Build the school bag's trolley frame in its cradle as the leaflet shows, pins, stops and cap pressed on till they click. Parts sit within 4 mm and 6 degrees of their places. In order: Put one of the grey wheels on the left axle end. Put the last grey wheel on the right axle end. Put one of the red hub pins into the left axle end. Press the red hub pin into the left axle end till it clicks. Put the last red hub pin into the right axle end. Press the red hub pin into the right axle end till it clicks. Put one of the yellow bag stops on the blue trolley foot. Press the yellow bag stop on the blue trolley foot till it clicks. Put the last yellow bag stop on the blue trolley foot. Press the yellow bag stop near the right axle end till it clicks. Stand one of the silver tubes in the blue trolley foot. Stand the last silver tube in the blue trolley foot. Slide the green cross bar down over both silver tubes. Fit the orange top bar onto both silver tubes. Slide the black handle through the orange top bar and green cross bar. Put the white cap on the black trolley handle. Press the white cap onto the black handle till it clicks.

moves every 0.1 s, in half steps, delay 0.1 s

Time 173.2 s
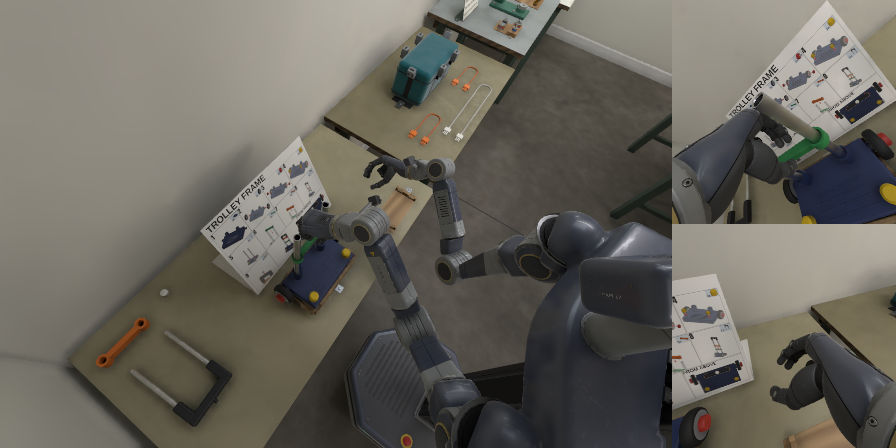C559 R552717416439576478466500594034t515522625i524571625m506572625r490540566l478539560e614722342 L505699353484599498583512445026t515474624i524433626m506433626r490460563l478460557e571703292

Lr500500502
Lr500500502
Ll501500501
R500488498 L486494500
R500470498 L461486506502500498500
R500460498 L436478509505502497500
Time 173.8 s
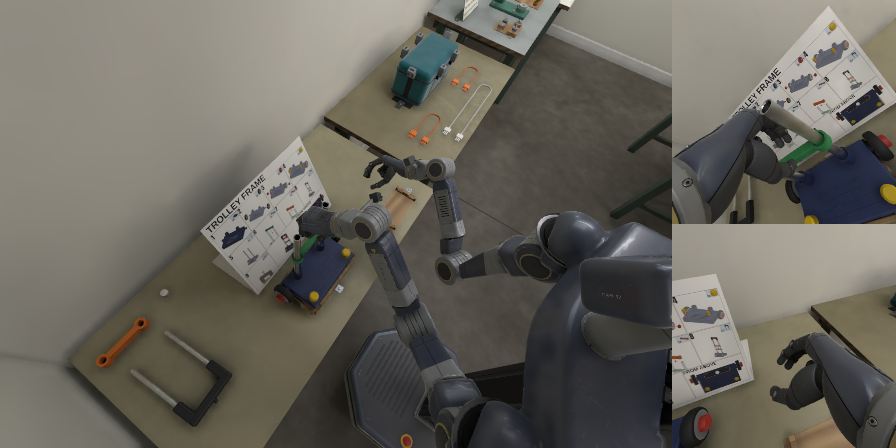C559 R552716416439576478466500594034t515522625i524571625m506572625r490540566l478539560e614722342 L504697353484599497583512445026t515474624i524433626m506433626r490460566l479460559e570700293

R500460498 L419472511505504497500l500501500
R500470498 L408472503505504495500
R501486496 L406476492507508493500
R501494496 L416490470509512493500
L435510442510514491500e461498489
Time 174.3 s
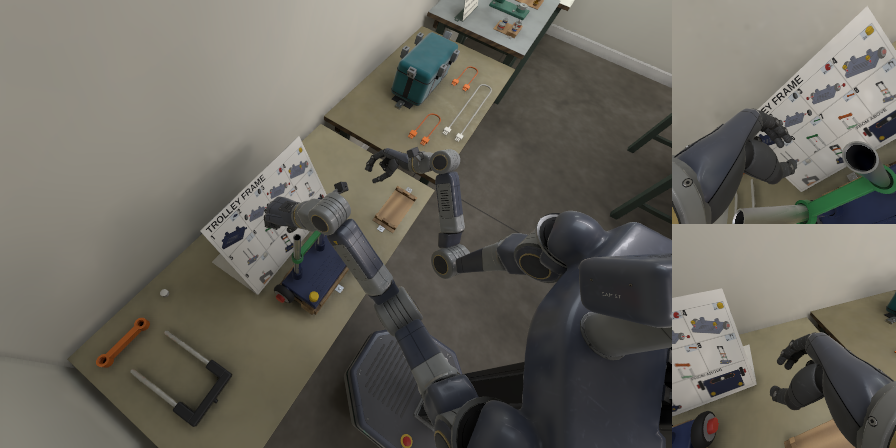C559 R552708416439576478466500594034t515522625i524571625m506572625r490540566l478539560e611720346 L482691355489599502581510442026t515474624i524433626m506433626r490460566l479461560e556690299

L462530425512514490500
L491548419510510491500
L513558423505504495500
L530564432502498498500
L540568442500492500500
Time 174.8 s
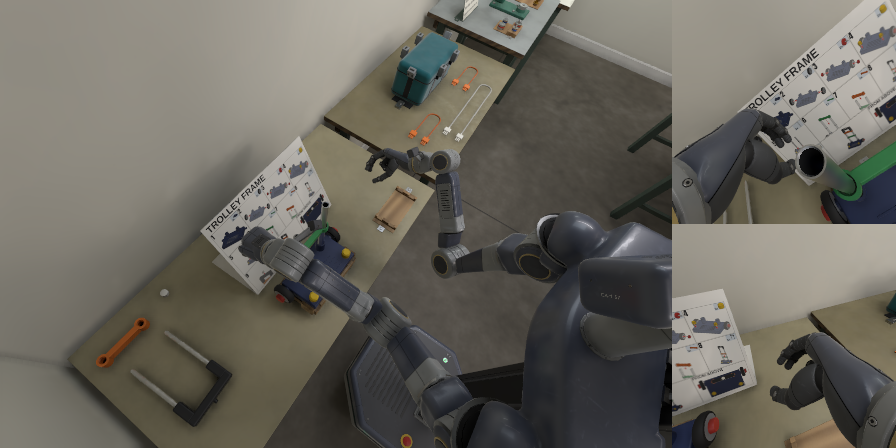C559 R552708416439576478466500594034t515522625i524571625m506572625r490540566l478539560e611719346 L474701337497599510576509435026t515474624i524433626m506433626r490460566l479461560e552697292

L545568449496488499500
L544562457496486501500
L538550466498488502500
L526532478498492502500
L512514490
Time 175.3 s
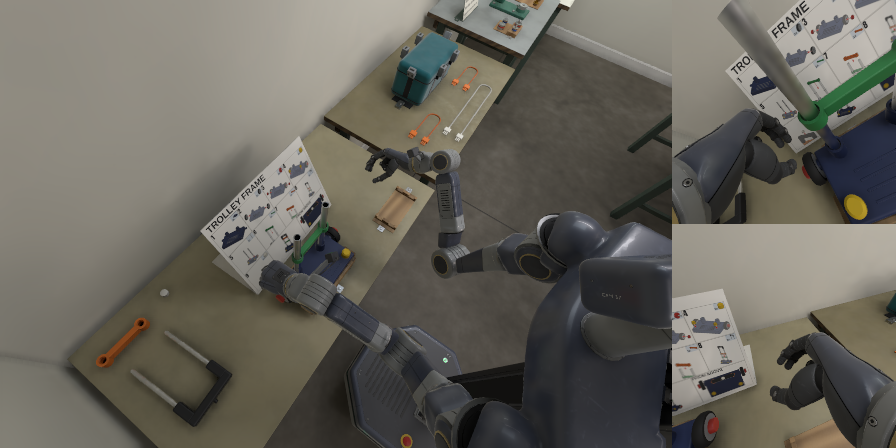C559 R552708416439576478466500594034t515522625i524571625m506572625r490540566l478539560e611719346 L485718324495600509582509443026t515474624i524433626m506433626r490460566l479461560e566714278

hold
hold
hold
B502503500
B506510500
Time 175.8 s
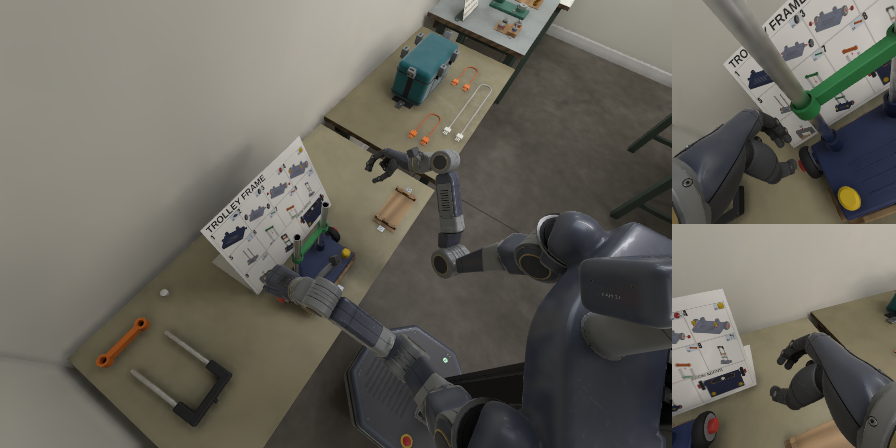C559 R552708416439576478466500594034t515522625i524571625m506572625r490540566l478539560e611719346 L487720323495600508582509444026t515474624i524433626m506433626r490460566l479461560e567715276

B512521501
B518532501
R493498493500500498500 B524541501
B528548501
B530552501
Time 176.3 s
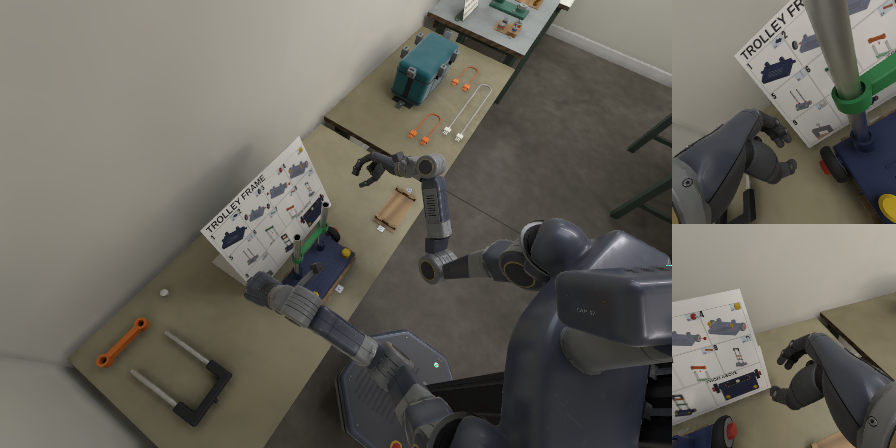C559 R538708409439577478466500594034t515522625i524571625m506572625r490540566l478539560e597719339 L473720316495600507583509444026t515474624i524433626m506433626r490460566l479461560e553715269

B531553501
B531553502
B530551502
B527545501
B522538501
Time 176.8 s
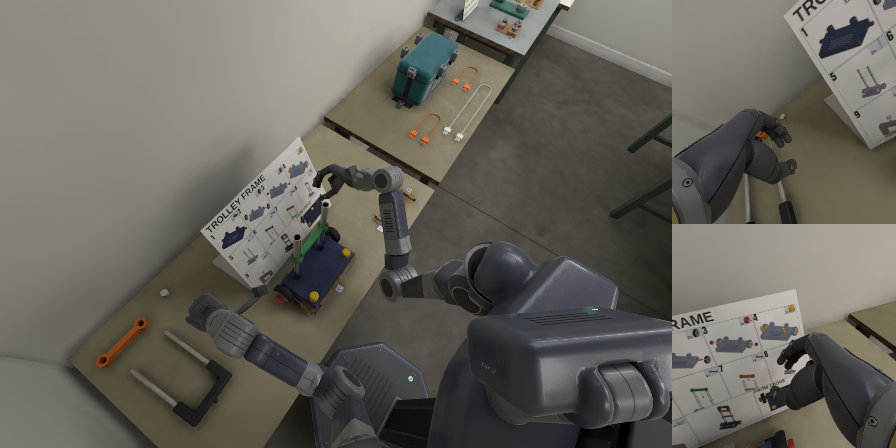C559 R506708395440577478465500594034t515522625i524571625m506572625r490540566l478539560e566719325 L442720301495600508583509445026t515474624i524433626m506433626r490460566l479461560e522715255

B516529501
B511519501
hold
hold
hold
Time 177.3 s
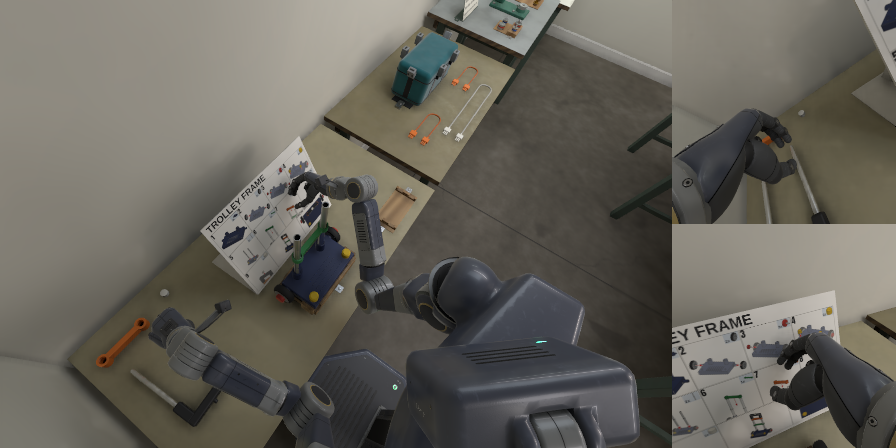C559 R491708387440577478465500594034t515522625i524571625m506572625r490540566l478539560e551719318 L427720293495600508583509445026t515474624i524433626m506433626r490460566l479461560e508715248

hold
hold
hold
hold
hold
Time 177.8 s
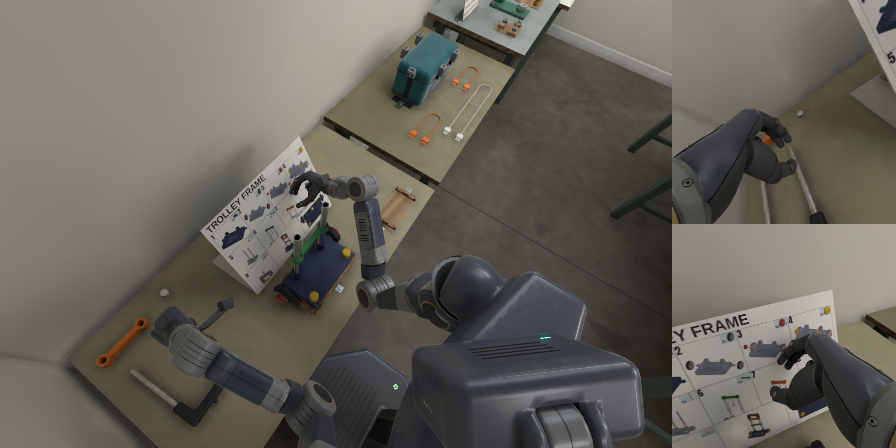C559 R491708388440577478465500594034t515522625i524571625m506572625r490540566l478539560e552719319 L427720294495600507583509445026t515474624i524433626m506433626r490460566l479461560e508715248

hold
L467512492502500498500t500503500i500497500m500497500
L429526486505502497500
L408534482505502495500
L399536483505502493500
